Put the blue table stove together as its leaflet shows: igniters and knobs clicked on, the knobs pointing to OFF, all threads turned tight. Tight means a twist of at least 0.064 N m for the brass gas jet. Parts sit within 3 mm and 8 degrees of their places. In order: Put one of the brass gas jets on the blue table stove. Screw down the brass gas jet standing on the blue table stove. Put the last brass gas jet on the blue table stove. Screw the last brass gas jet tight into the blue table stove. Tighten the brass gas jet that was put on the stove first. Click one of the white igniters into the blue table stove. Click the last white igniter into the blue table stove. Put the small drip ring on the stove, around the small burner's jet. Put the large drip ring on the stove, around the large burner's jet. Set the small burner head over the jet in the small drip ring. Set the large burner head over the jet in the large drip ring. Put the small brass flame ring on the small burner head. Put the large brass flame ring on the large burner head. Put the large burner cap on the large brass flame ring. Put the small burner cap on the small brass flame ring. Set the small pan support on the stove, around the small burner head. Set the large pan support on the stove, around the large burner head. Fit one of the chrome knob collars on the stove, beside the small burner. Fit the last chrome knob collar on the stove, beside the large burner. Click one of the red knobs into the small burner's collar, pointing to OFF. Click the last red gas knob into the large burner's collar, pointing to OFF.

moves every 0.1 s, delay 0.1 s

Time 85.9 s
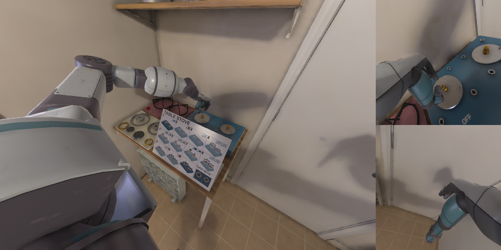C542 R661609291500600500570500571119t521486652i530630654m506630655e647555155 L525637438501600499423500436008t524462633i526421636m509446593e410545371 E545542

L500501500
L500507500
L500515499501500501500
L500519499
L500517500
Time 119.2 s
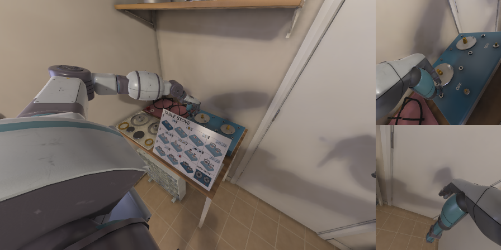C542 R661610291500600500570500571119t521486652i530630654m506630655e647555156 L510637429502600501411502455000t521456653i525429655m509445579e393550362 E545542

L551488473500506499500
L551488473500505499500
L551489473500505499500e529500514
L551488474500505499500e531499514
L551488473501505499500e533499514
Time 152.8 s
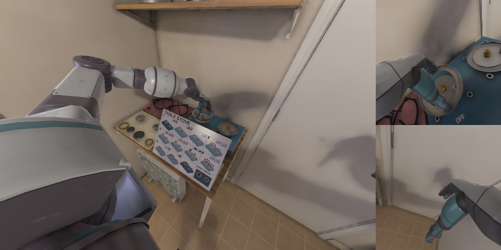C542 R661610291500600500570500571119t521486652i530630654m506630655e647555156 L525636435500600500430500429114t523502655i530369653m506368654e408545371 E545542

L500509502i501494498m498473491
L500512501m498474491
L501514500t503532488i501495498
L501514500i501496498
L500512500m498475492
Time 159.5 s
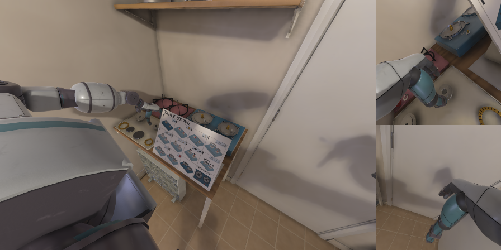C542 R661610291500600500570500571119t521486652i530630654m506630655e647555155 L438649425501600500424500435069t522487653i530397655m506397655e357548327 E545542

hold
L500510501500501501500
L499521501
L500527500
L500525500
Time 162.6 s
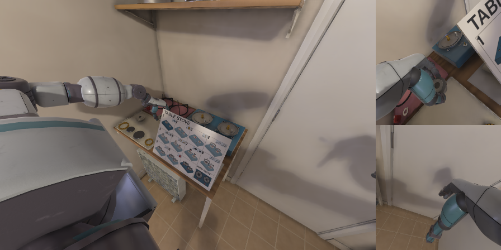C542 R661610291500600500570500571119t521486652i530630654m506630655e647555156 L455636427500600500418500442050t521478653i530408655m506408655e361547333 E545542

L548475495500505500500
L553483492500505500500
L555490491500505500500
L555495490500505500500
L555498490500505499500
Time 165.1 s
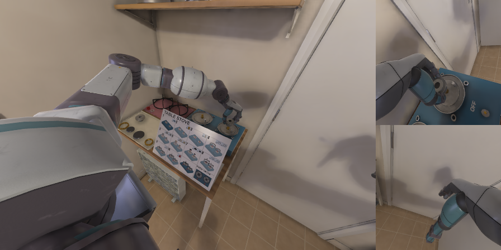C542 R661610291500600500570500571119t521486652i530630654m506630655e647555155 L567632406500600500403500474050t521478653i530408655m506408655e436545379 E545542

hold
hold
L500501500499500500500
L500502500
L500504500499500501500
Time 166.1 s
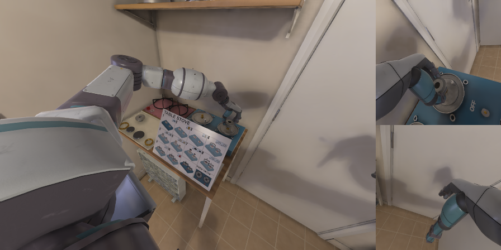C542 R661610291500600500570500571119t521486652i530630654m506630655e647555155 L567636406499600499403498474050t521478653i530408655m506408655e437546379 E545542

L500504500
L500504500
L500504500
L500504499
L500503499
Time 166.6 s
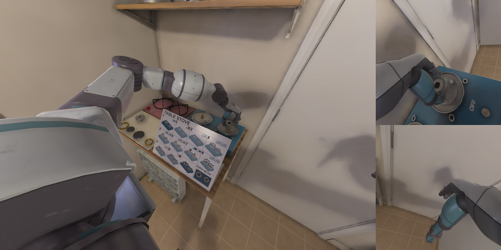C542 R661610291500600500570500571119t521486652i530630654m506630655e647555155 L567638406499600499403498474050t521478653i530408655m506408655e437547379 E545542

L500503500t502486498i499509498
L500504500
L500505500
L500505500e502499500
L500504500e502498500
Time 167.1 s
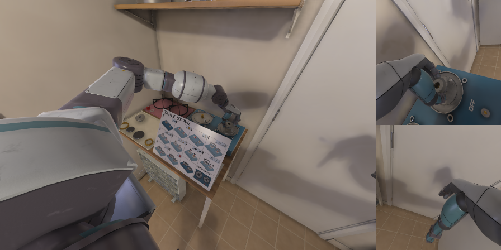C542 R661610291500600500570500571119t521486652i530630654m506630655e647555155 L567640406499600499403498474050t522478653i530408654m506408655e438548379 E545542

L500503500
L499504500
L500503500
L500502500
L500502500
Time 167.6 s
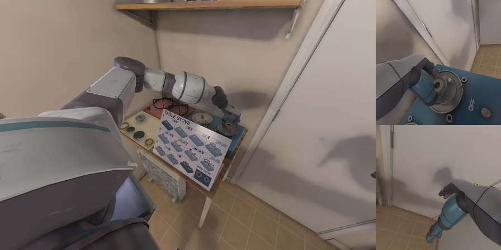C542 R661610291500600500570500571119t521486652i530630654m506630655e647555156 L568642406499600499403499474050t522478653i530408654m506408655e438548379 E545542

L500501500
L500501500
hold
hold
L500501500t500489499i499507499m501504499
Lt500496500i500502500m500501500
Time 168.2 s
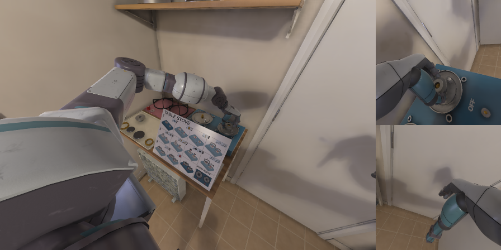C542 R661610291500600500570500571119t521486652i530630654m506630655e647555156 L568642406499600499403499474050t522479653i530408654m506408655e439549379 E545542

Lt500501500i500499500m500499500
hold
Li500499500m500499500
L500500500t500501500i500499500m500499500
Lt500503500i500497500m500497500
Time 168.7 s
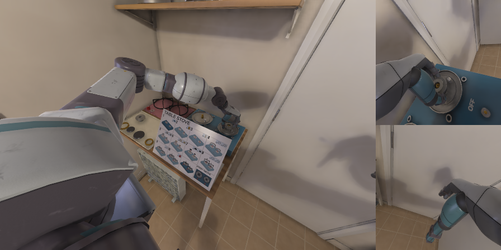C542 R661610291500600500570500571119t521486652i530630654m506630655e647555156 L568643406499600499403498474054t522480653i530406654m506406655e439549379 E545542

Lt500507500i500493500m500492500
Lt500505500i500494500m500494500
Lt499502500
Lt499499500
L498493501500499500500t499501500i500497500m500497500
L494480502500498500500t500505500i500494500m500494500
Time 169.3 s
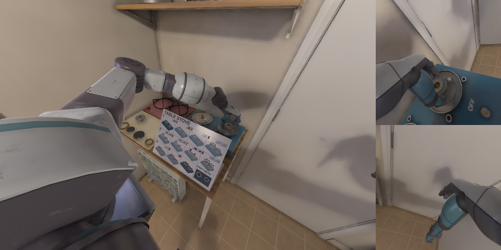C542 R661610291500600500570500571119t521486652i530630654m506630655e647555156 L568642406499600499403498474066t521485653i530399654m505399655e438548379 E545542

L482473506500497499500t500509500i500491500m500491500
L464478509500495500500t500510500i500491500m500491500e464490493
L449488513499494500500i500494500e455493490
L445493515499494500500e453496487
L444498517499494500500e454500485
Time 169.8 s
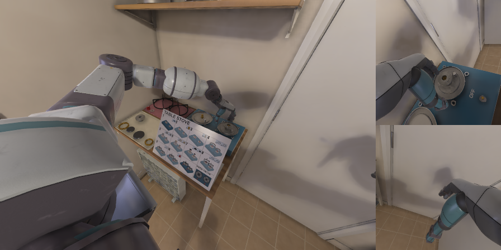C542 R661610291500600500570500571119t521486652i530630654m506630655e647555156 L555633410499600499405499468087t521496653i530388655m505388655e425545377 E545542

L445499517500493500500e455500483
L445501515500493501500
L445500515500493501500
L445500516500493500500
L444501516500492500500
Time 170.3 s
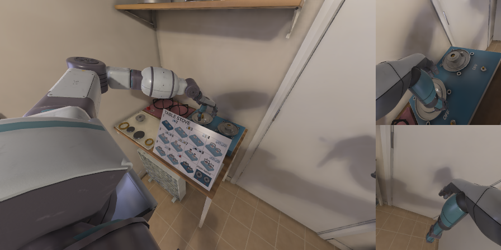C542 R661611292500600501570500571119t521486652i530630654m506630655e647555156 L524633419500600499410499456089t521497653i530388655m505388655e398546366 E545542

L444500515500492500500
L444500515500492501500
L445500516500492501500
L445500516500492500500
L445501516500492500500
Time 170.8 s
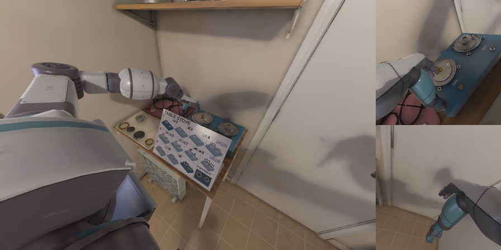C542 R661610292500600501570500571119t521486652i530630654m506630655e647555156 L499633425500600499417499445089t521497653i530388655m505388655e384546356 E545542

L444501515500492500500
L445500515500492501500
Re500501500 L445500516500492501500e477504477
L445502516500492500500
L444505516500491500500
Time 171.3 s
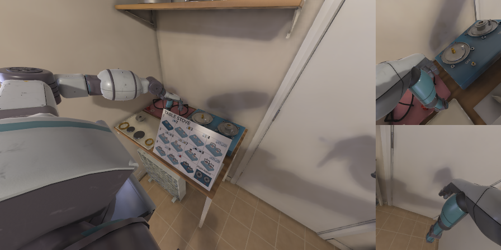C542 R661610292500600501570500571119t521486652i530630654m506630655e647555156 L469633434500600499426499433089t521497653i530388655m505388655e369547342 E545542

L442509516500491500500
L446510515500492500500
L446512516500493501500
L447514515500493501500
L446516515500493501500e493503491
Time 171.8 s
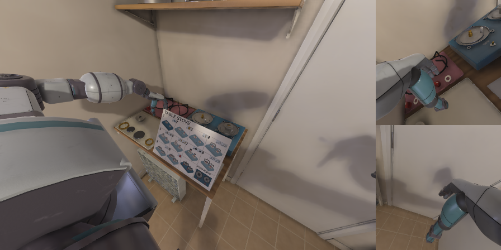C542 R661610292500600501570500571119t521486652i530630654m506630655e647555156 L441638442500600499436499423089t521497653i530388655m505388655e362547335 E545542

L447516515501493500500e494505492
L448515516501493500500e495505493
L447515515501493500500
L451513514501494500500
L455516511500496501500
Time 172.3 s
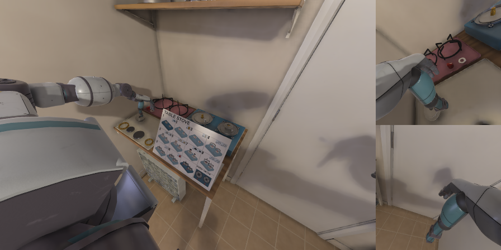C542 R661610292500600501570499571119t521486652i530630654m506630655e647555156 L417644449501600500445500417089t521497653i530388655m505388655e360549331 E545542

L465512510500497501500
L474507509500497501500
L484505505
L493502502
hold
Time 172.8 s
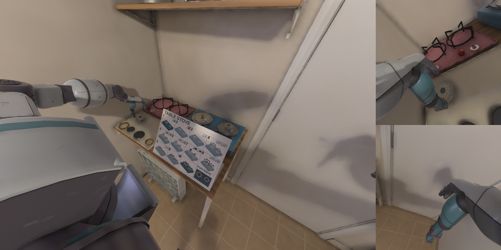C542 R661611292500600500570500571119t521486652i530630654m506630655e647555156 L400650453500600499450499413089t521497653i530388655m505388655e361550332 E545542

hold
L500510500501500500500
L500521501
L500526501
L500524501
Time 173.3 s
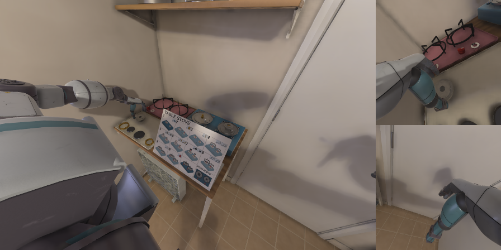C542 R661611292500600500570500571119t521486652i530630654m506630655e647555156 L400654453500600500450500413089t521497653i530388655m505388655e362550334 E545542

L500518500
L499512499
L500505500
hold
hold
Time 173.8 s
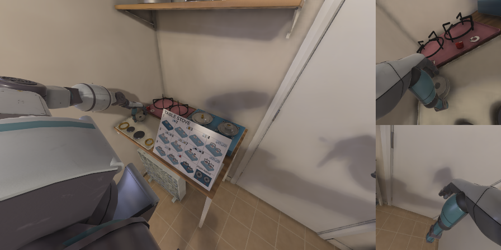C542 R661610292500600500570500571119t521486652i530630654m506630655e647555156 L400662454500600500450500413089t521497653i530388655m505388655e365551337 E545542

Lt500498500i500502500m500502500
Lt500494500i500506500m500505500
Lt500491500i500509500m500508500
Lt500489500i500505500m500510500
Lt500496500i500505500m500505500
Lt500501500i500501500m500500499
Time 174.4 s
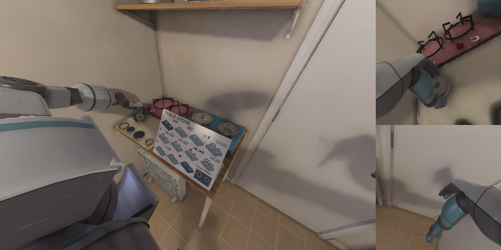C542 R661611292500600500570500571119t521486652i530630654m506630655e647555156 L400662453500600500450500413073t521489653i530396655m505397655e365551337 E545542

Lt500496500i500505500m500501499
Lt501489500i500507500m500503499
Lt501485500i500509500m500504500
hold
Lt500486499i500511500m501505500
Li499511499m501506499
hold
Lt501486499
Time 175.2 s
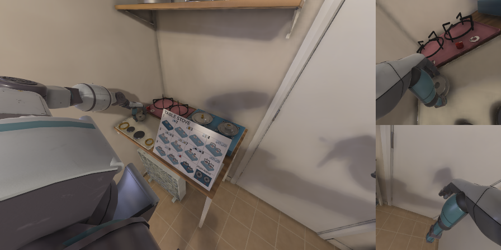C542 R661611292500600500570500571119t521486652i530630654m506630655e647555156 L400662454500600500450500413069t521487654i530397655m506398654e365551337 E545542

L506497499
L516491498500501500500
L528482497500503500500
L538475495500505500500
L544471495500506500500
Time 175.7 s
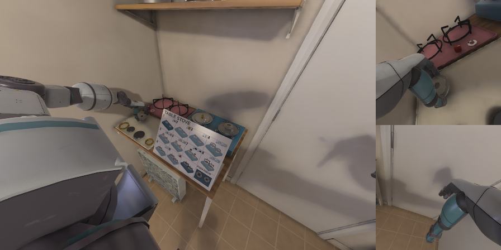C542 R661610292500600500570500571119t521486652i530630654m506630655e647555156 L408657453500600500448500415069t521488653i530398655m506398654e364549336 E545542

L547470495500507500500
L547470495500507500500
L547470494500507500500
L547470494500508500500
L548470495499508499500
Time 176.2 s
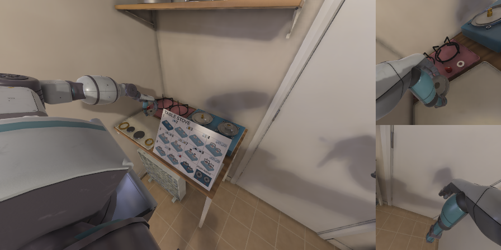C542 R661611292500600500570500571119t521486652i530630654m506630655e647555156 L431642450500600501438500422069t521488653i530398655m506398654e365547338 E545542

L549472495499508499500
L550475494500508500500
L551480493500508500500
L553484493499508500500
L554489493499508499500
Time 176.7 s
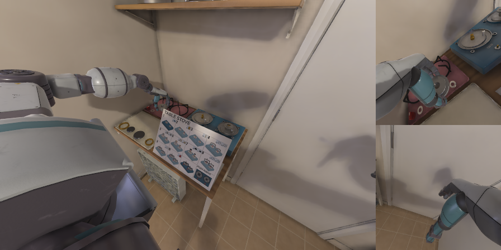C542 R661611292500600500570500571119t521486652i530630654m506630655e647555156 L456630447500600500428500431069t521488653i530398655m506399654e371546345 E545542

L555493492500509499500
L555496492500509500500
L555498491500508500500
L556499491500507500500
L556499492500507499500e530497523
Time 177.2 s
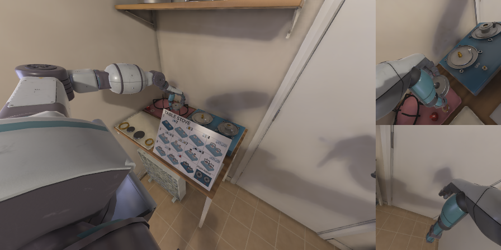C542 R661610292500600500570500571119t521486652i530630654m506630655e647555156 L481628443500600500419500441069t521488653i530398655m506399654e380546353 E545542

L556499492500508499500e532495523
L555499492500507500500
L553501491500507500500
L551500492501506500500
L544502493501505500500
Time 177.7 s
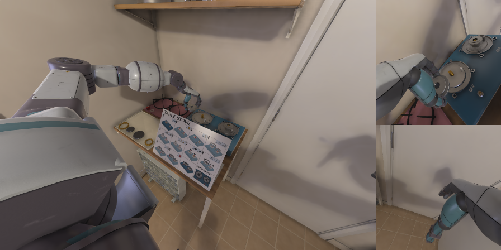C542 R661610291500600500570500571119t521486652i530630654m506630655e647555155 L511627439500600500412500453069t521488653i530398655m506399654e399544366 E545542

L537505494500504500500
L526509495
L515512497500501499500
L506511499
hold
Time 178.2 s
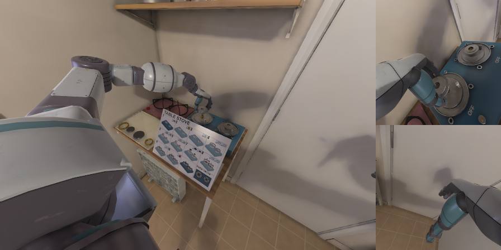C542 R661610291500600500570500571119t521486652i530630654m506630655e647555155 L525632436500600500410500457069t521488653i530398655m506399654e408545371 E545542

hold
hold
Lt502485499m500504500
hold
L500502499502500500500
